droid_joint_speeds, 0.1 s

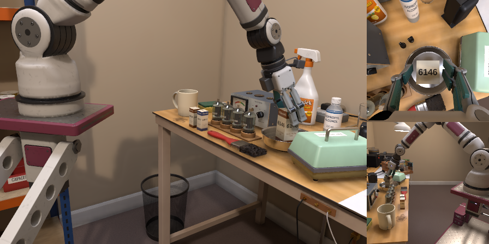R joints 92 47 26 97 135 -18 26, 492 -621 99, 19 -38 -91, -89 -45 0, 68. Torso joints 379. Camera -411 -498 333, 94 19 -29, 21 -98 2

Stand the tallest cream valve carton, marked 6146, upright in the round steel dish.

[0.06, -0.11, 0.08, 0.06, 0.04, -0.08, -0.02, 0.32, 0.000]
